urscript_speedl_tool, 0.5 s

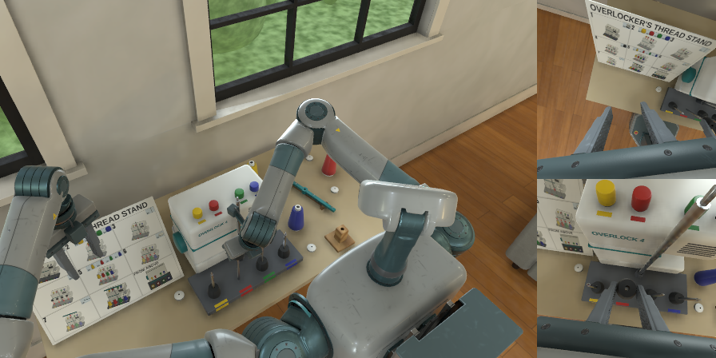R -63 1009 665, -24 91 35, 83 0 55, 40. L -396 801 493, 0 100 0, 53 0 85, 58. Base. Camera 1204, 2 72 69, 100 -3 0

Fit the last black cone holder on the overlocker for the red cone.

speedl(in_tool([-0.028, 0.000, 0.055, 0.00, 0.00, 0.00]), a=5) # right
rq_move(195) # right
speedl(in_tool([0.000, 0.000, 0.000, 0.00, 0.00, 0.00]), a=5) # left
rq_move(140) # left
set_base([0.000, 0.000, 0.000])
